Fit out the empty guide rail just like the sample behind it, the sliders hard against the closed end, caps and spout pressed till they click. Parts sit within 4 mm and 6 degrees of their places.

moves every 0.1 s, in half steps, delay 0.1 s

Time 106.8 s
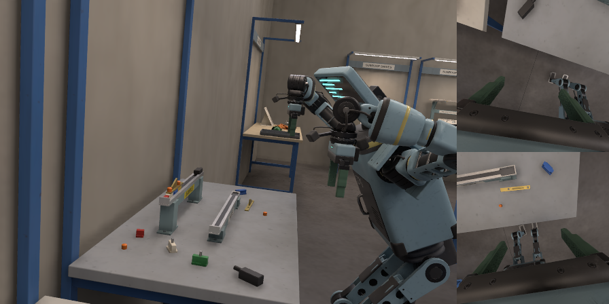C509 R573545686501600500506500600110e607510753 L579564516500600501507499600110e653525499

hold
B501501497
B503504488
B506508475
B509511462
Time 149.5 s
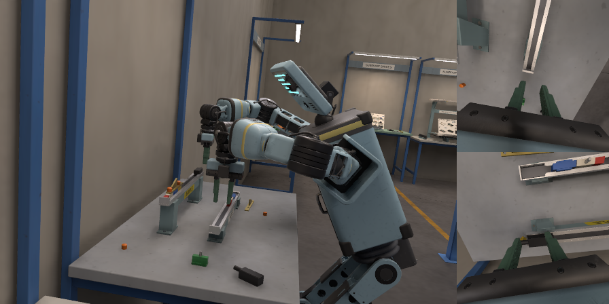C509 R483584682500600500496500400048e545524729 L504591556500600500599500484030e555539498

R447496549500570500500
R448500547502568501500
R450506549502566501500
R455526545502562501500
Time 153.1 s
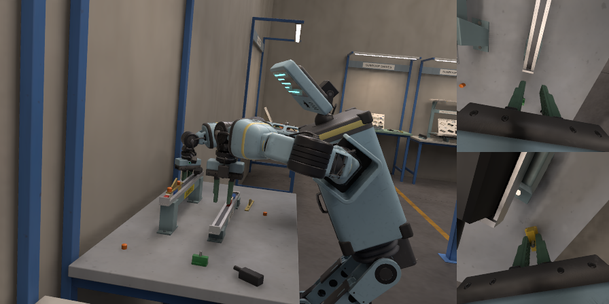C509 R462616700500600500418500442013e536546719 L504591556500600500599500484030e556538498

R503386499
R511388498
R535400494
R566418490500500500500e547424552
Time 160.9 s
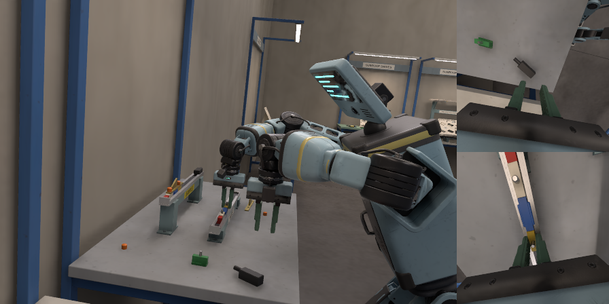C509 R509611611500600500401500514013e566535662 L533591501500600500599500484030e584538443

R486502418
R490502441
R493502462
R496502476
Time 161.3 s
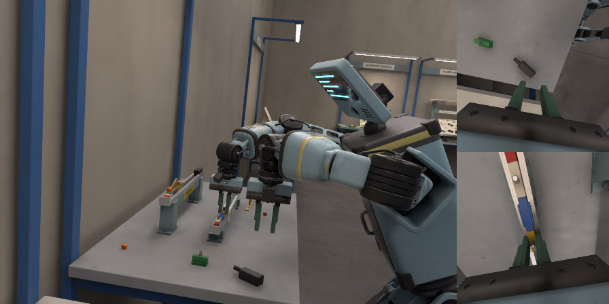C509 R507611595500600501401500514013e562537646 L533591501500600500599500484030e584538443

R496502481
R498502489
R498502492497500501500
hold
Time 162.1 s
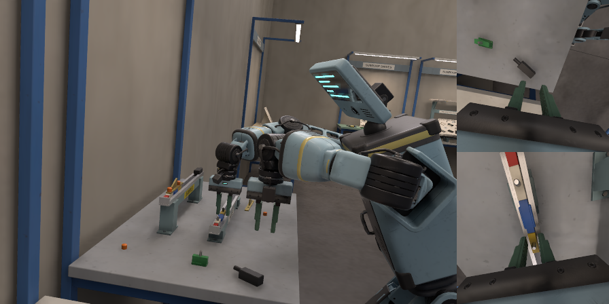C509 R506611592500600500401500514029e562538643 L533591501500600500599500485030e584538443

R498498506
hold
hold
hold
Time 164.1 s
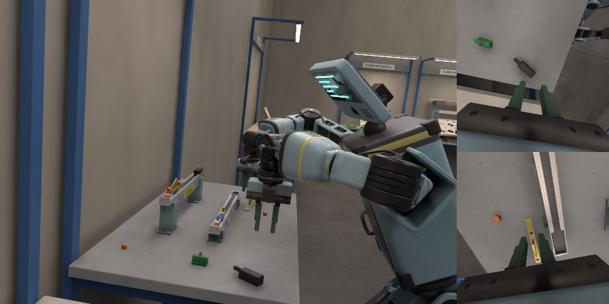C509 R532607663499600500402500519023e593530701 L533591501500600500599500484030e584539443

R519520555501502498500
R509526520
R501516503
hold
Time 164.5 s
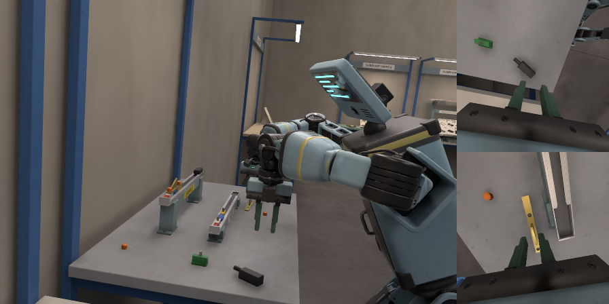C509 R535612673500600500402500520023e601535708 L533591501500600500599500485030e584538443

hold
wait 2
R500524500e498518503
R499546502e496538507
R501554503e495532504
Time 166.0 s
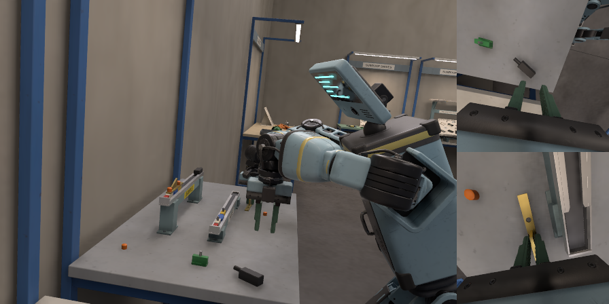C509 R535623674500600500402500520004e599542708 L533591501500600500599500484030e584539443

hold
hold
R500472500
R498444496500496500500
R491418480500480500500
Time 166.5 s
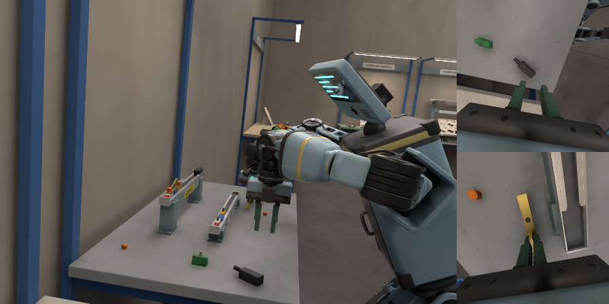C509 R535619674500600500402500520004e599541709 L533591501500600500599500484030e584539443

R487414461500460500500
R482436443500442500500
R479466432500430500500e459480467
R477486428500426500500
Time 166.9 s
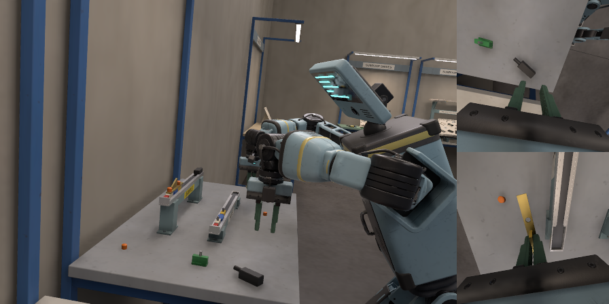C509 R532604664500600500401500486004e598535706 L533591501500600500599500485030e584539443

R475488427500426500500
R477490428500428500500
R478490427500426500500
R477490428500426500500
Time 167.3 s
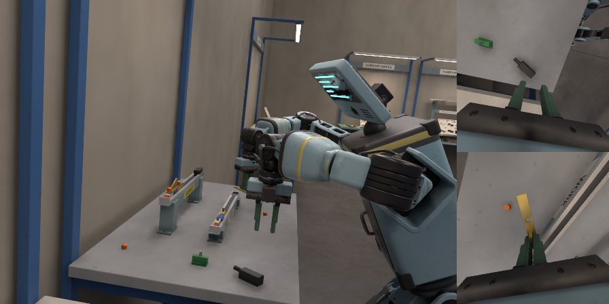C509 R528602648500600500423500436004e588534698 L533591501500600500599500484030e584539443

R477490428500426500500e458498454
R477490428500426500500e459496450
R478490427500426500500e461498449
R479492429500426500500e463506450
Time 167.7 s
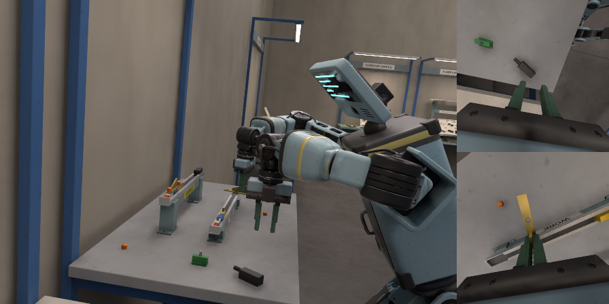C509 R523600633500600500469500405004e579533687 L533591501500600500599500484030e584538443

R479488429500426500500e465502447
R479490429500428500500
R477488428500426500500
R477492428500426500500
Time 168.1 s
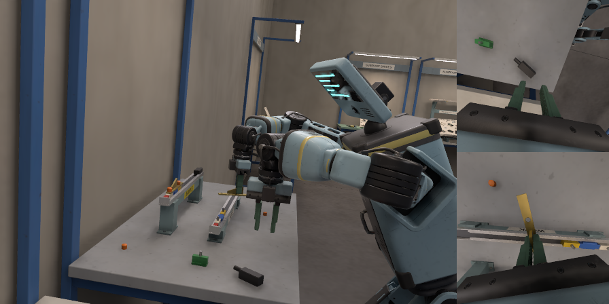C509 R519598617500600500523500403004e571534676 L533591501500600500599500484030e584538443

R477488428500426500500
R477490428500426500500
R477490428500426500500
R477490428500426500500
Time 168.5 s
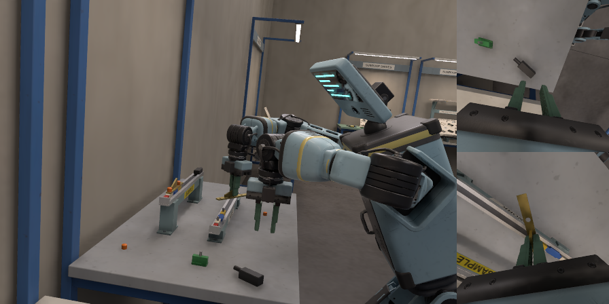C509 R514596602500600500571500430004e565536662 L533591501500600500599500484030e584538443

R479492429500428500500
R481498438499436502500
R484506447500446500500
R490520467500464500500
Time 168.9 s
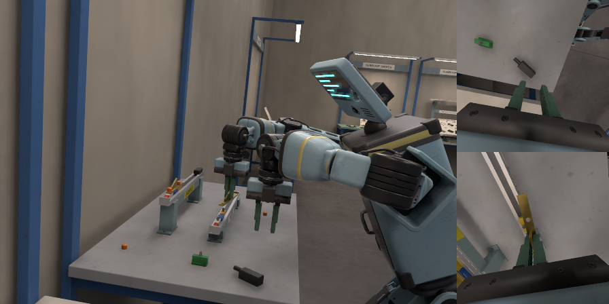C509 R510595587500600500596500473004e562539646 L533591501500600500599500484030e584538443

R496532483500482500500
R498528496
R498516499499498502500
R500506500
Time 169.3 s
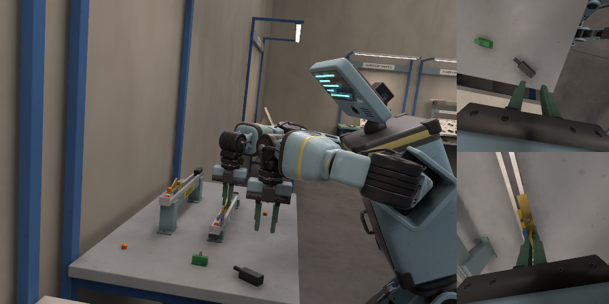C509 R509600584500600500599500485004e561542641 L533591501500600500599500484030e584538443

R502502501500500500500
hold
hold
hold
R488500500
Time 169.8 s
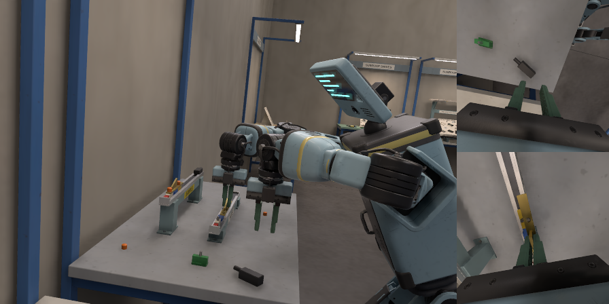C509 R509601584500600500599500486004e561543641 L533591501500600500599500484030e584538443

R477500499
R479504499
R488506500
R497510501
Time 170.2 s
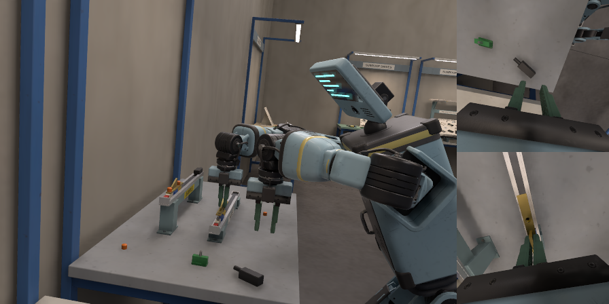C509 R505602584500600500599500486004e561544638 L533591501500600500599500485030e584538443

R499512502
R500518500
R500522500
hold
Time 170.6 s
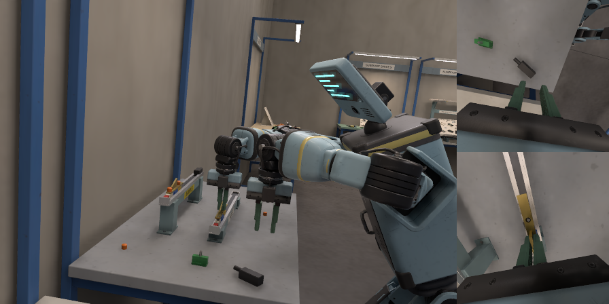C509 R505605584500600500599500486004e561546638 L533591501500600500599500484030e584538443

R500504500
hold
hold
R500500500500500500517
hold
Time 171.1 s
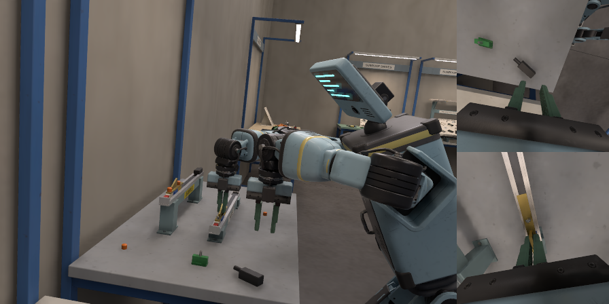C509 R505606584500600500599500486004e560547638 L533591501500600500599500484030e584538443

hold
hold
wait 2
R500476500 L497512501500484500529
R503450507 L494524498500466500500
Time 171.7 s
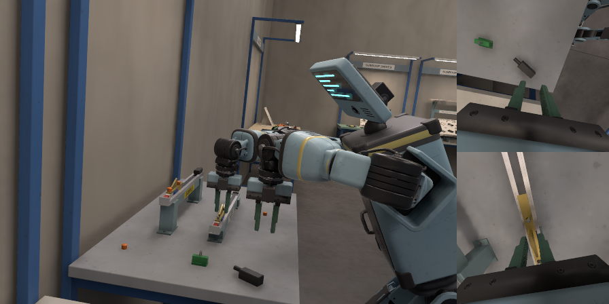C509 R505606584500600500599500486021e561547638 L533591501500600500599500484030e584538443

R519438534 L491538499500448500500
R537444564 L488548500500436500500
R551464590e524462618 L487554501500428500500
R560486603 L487554501500428500500e491512503
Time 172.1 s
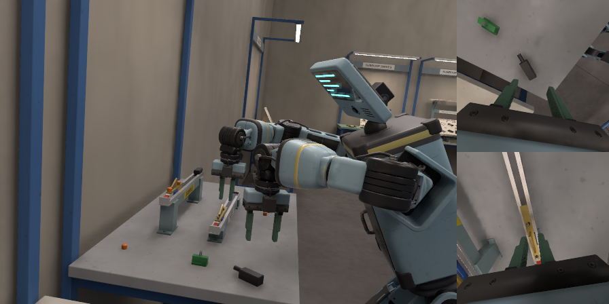C509 R509595590499600500599501486021e562540647 L531599501500600500598500520059e583540444

R566496609 L487552499500430500500e490508505
R564494608 L487546499501434503500e488506507
R564498608 L491536499502450501500
R564496608 L496524500500468500500
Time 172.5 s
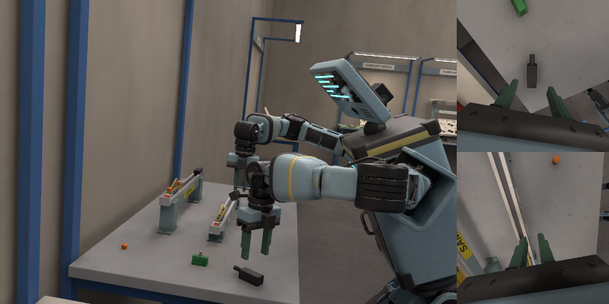C509 R522593613499600500599501486021e570535674 L529610501500600500575500566059e580542445

R566500609 L498512499500484500500
R566498609
R566498609
R564496608
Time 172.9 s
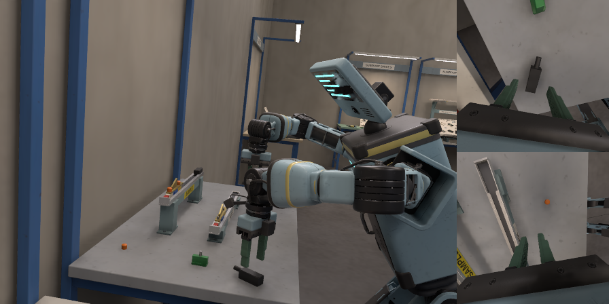C509 R535592636499600500599501486021e585536696 L528613501500600500564500577059e580543445

R564496608501502498500e596510569
R566498609e603510561
R566498609 Le499498502
R561496601
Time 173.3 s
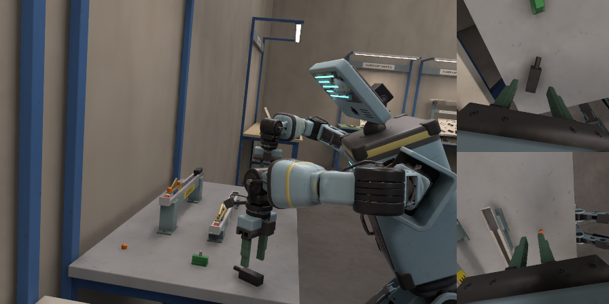C509 R548592660500600500599500485021e606539712 L528613501500600500564500577059e580544445

R549496583
R536502559
R517498530
hold
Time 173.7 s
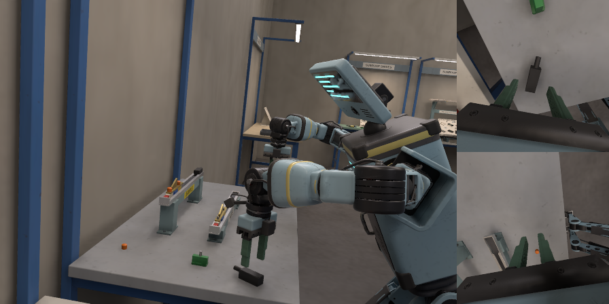C509 R559591678500600500599500485021e624543719 L528613501500600500564500577059e580543445

R499500502 L500500500
hold
L500504500
L500520500
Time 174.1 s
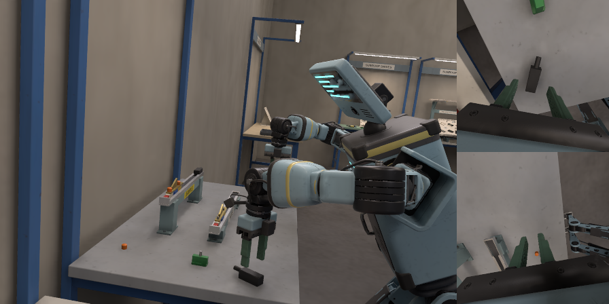C509 R559591679500600500599500485021e625544720 L528613501500600500564500577059e580543445

L498538499
L498544499
L500538500
L500524500
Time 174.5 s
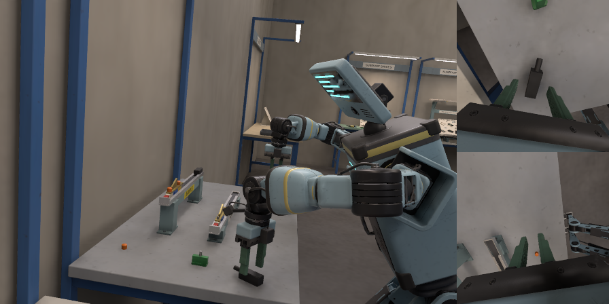C509 R559591679500600500599500485021e625544720 L528619501500600500564500577059e579545445

hold
hold
hold
L500500500500500500460
L500500500500500500460
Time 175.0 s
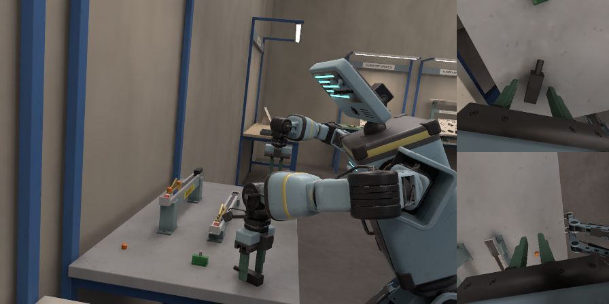C509 R559591679500600500599500485021e625544720 L528622501500600500564500577059e578546446

L500500500500500500460
L500500500500500500462
hold
hold
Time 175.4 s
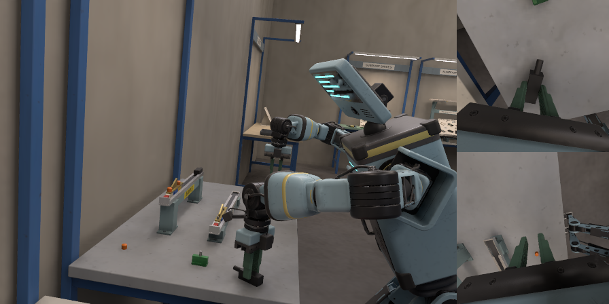C509 R559591679500600500599500485021e625544720 L528622501500600500564500577024e578546446

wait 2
L500476500e503488499
L502446501e508480498
L502416501e511474498
L503402499e511476498
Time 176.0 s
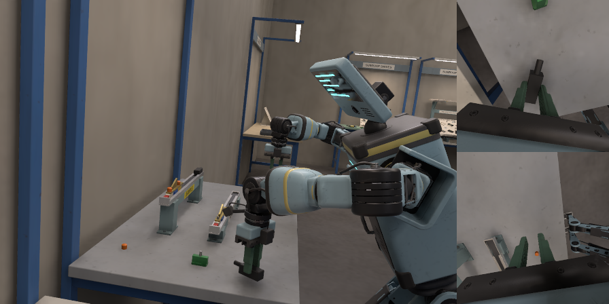C509 R559590679500600500599500485021e625543720 L528617501500600500564500577024e579544445

L500408500e507478500
L500432500e503482502
L500466500e501488503
hold
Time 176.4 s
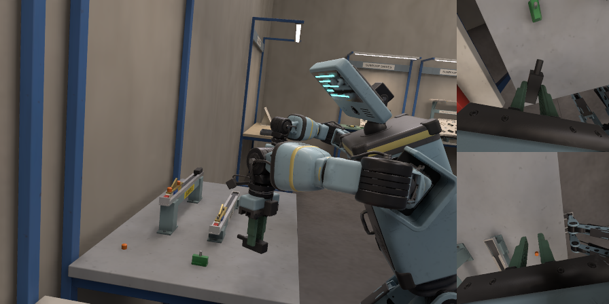C509 R559591679500600500599500485021e625543720 L528599501500600500564500577024e581539445

hold
hold
B501499499
B506496495
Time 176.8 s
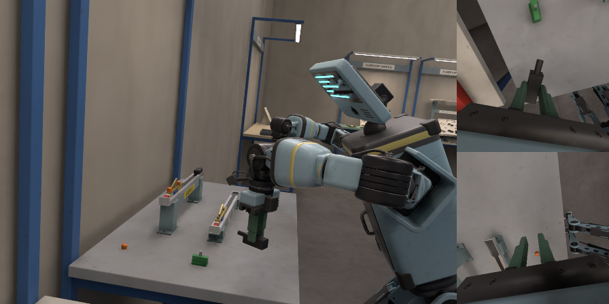C509 R559591679500600500599500485021e625544720 L528597501500600500564500577024e582539445

B515489487
B525481477
B534473469
B540469464
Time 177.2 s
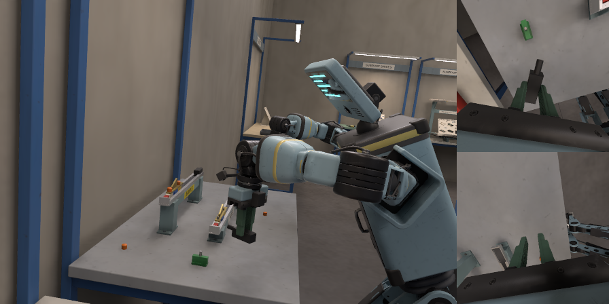C509 R558590690500600500598500480021e625544726 L518597513500600501568500574024e572539452

B543467462
B542467462
B538470465
B531476471
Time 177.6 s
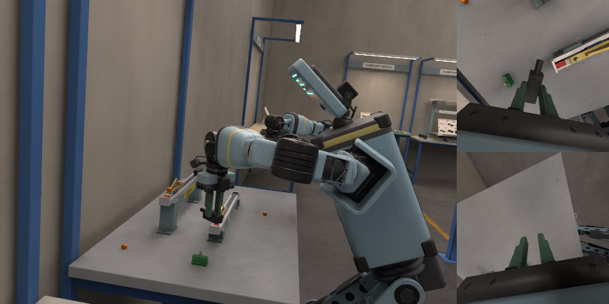C509 R556591717500600500595500469021e627544744 L496598546500600500576500566024e543539479

B522483479
B512491489
hold
hold
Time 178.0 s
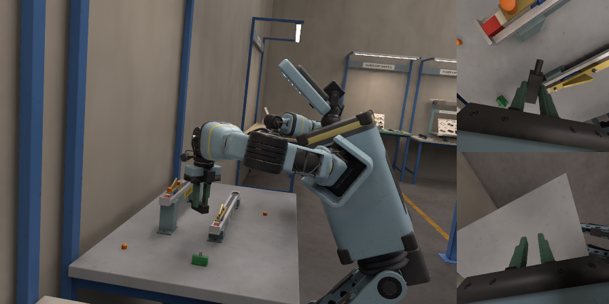C509 R556591730500600500593500464021e629544755 L487597562500600500579500561024e528539496

hold
R500500500
hold
hold
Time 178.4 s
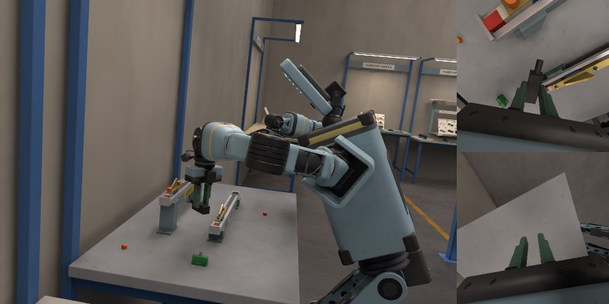C509 R556591729500600500593500464021e629544754 L488597561500600500579500562024e529539495

hold
hold
hold
L501476506
L505454515500504500500
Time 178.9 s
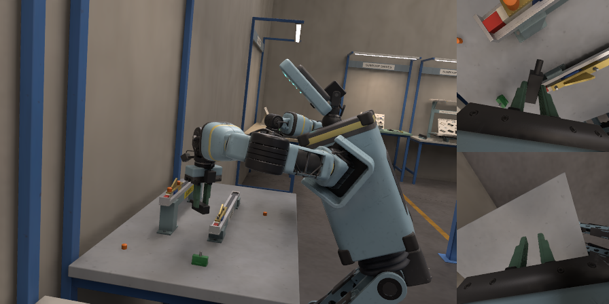C509 R556591729500600500593500464021e629544755 L488597561500600500579500562024e528539495

L516464556500512500500
L527490596500520500500e457466563
L531504618498524499500e449464579
L534508621500524500500e450470589
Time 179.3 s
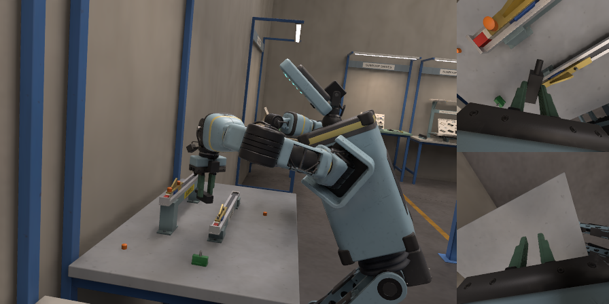C509 R556591729500600500593500464021e629544755 L491591573500600500584500555024e523534503

L536510621500524500500e452476600
L535512620502524501500e458482602
L534510621503526499500e464486608
L535510620501526498500e471490612
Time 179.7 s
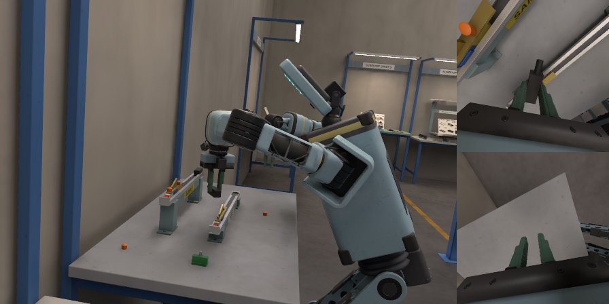C509 R556591729500600500593500464021e629544755 L498593599500600499592501539024e513528524

L535510620500524500500e478498616
L534512621502524501500e486500617
L534510621502524501500e495502618
L535510620502524501500e503510618
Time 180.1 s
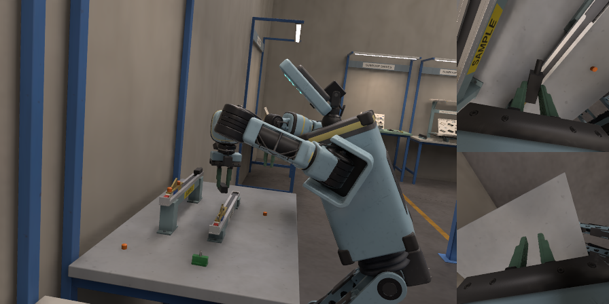C509 R556591729500600500593500464021e629544755 L505596625500600499598500521024e507527549

L535512620500526500500e512512615
L535512620500526500500e520518620
L533510619502524501500e528522615
L531510618502524501500e537524612
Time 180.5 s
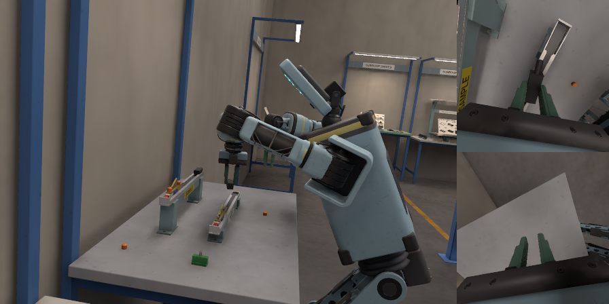C509 R556591729500600500593500464021e629544755 L513598651500600499600500502024e509529575

L528518601500520500500e539528594
L523522579502516501500e534528577
L510530547502510501500e521524545
L501532520
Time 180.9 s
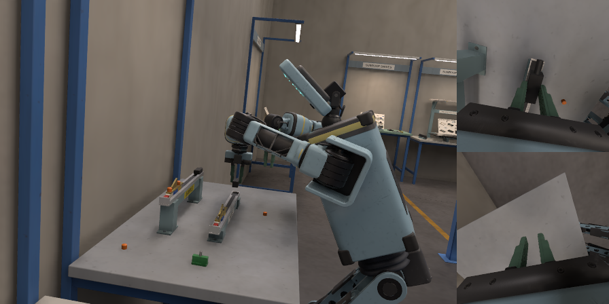C509 R556591729500600500593500464021e629544755 L519602673500600499599500487024e517536597

L498530503
L498516499
hold
L498502499
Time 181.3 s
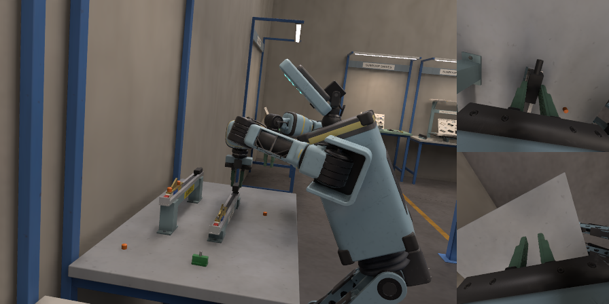C509 R556591729500600500593500464021e629544755 L519607676500600500599500485024e518539600

hold
hold
hold
L498502492
L498506484
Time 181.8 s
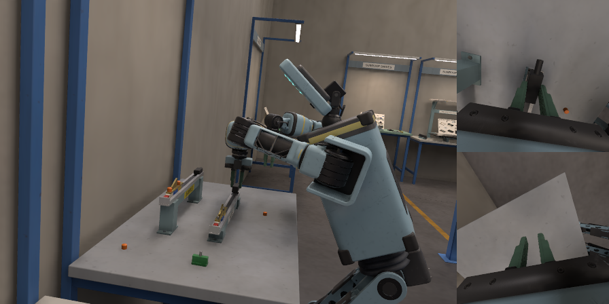C509 R556591729500600500593500464021e629544755 L519608676500600500599500485024e518539599

L498508489
L500510496
L500512500
L500514500
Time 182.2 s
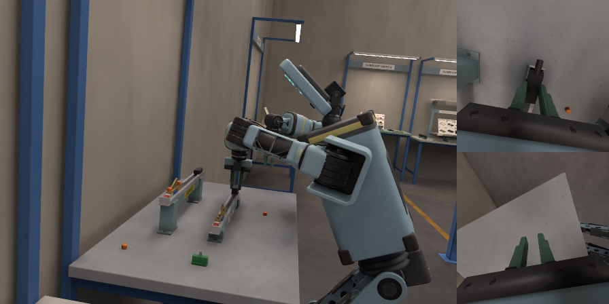C509 R556591729500600500593500464021e629544755 L519609673500600500599500485024e517539598

L500510500
hold
hold
hold
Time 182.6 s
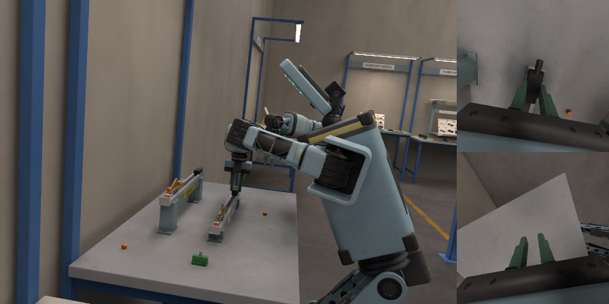C509 R556591729500600500593500464021e629544755 L519611674500600500599500485024e516541598

L500510500
L500520500
L500522500
L500526500
L500528500
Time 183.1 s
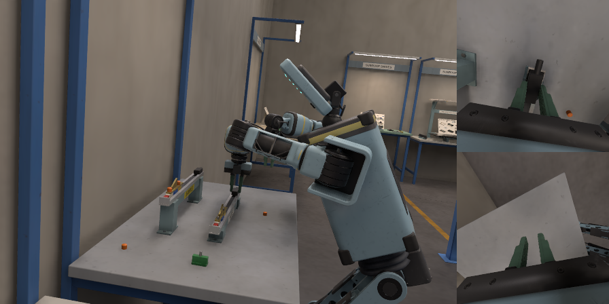C509 R557591729500600500593500464021e629544755 L519612674500600500599500485024e516542598

L500524500
L500514500
L500500500
L500494500
L500488500
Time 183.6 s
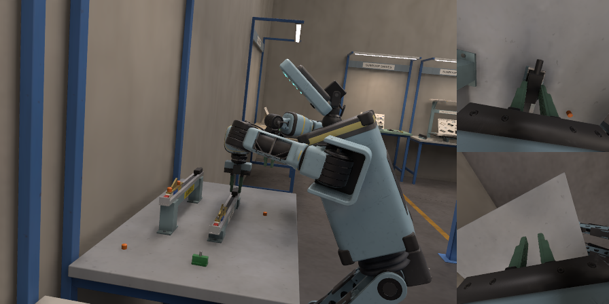C509 R556591729500600500593500464021e629544755 L519613674500600500599500485024e516542598

L500486500
hold
hold
L500492500500500500517e503488502
L500496500
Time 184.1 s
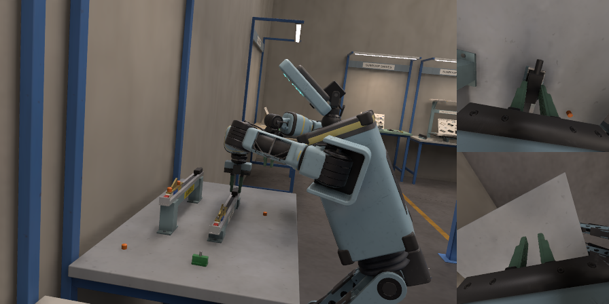C509 R556591729500600500593500464021e629544755 L519613674500600500599500485024e516542598

hold
hold
hold
hold
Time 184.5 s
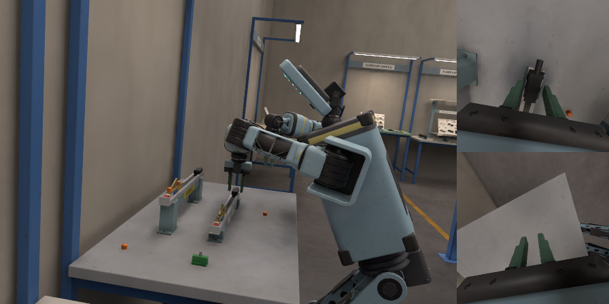C509 R556591729500600500593500464021e629544755 L519612674500600501599500485041e516540598

L501502498
L501504498
hold
hold
hold
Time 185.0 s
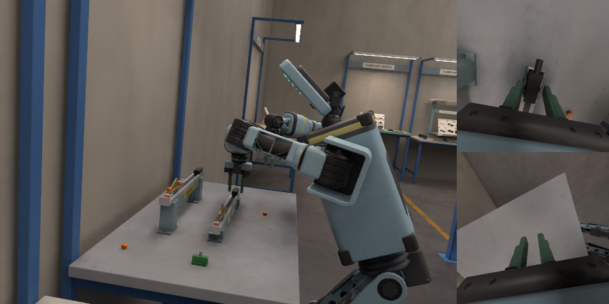C509 R556591729500600500593500464021e629544755 L519612674500600500599500485041e516541598

L501472498500500500509
L507448493
L534454469
L566480442e485462457
